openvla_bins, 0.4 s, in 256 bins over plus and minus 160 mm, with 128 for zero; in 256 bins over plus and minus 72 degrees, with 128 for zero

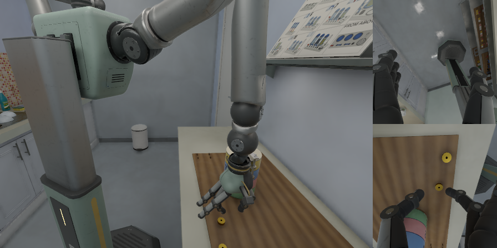R 141 260 520, -1 93 36, -99 3 -12, 39, tips 0 -29 145, 23 102 129, 0 27 147, -23 98 133. L -526 -429 1111, -2 94 35, 90 17 -40, 126, tips 0 76 145, 23 -74 147, 0 -74 147, -23 -74 147. Base. Camera 1367, 2 -94 -35

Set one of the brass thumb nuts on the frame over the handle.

109 181 109 128 125 127 78 128 128 128 128 128 128 128 128 128 128 128 128 128 128 128 128 128 128 255 128 128 128 128 128 128 128 128 128 128 128 128 128 128 128
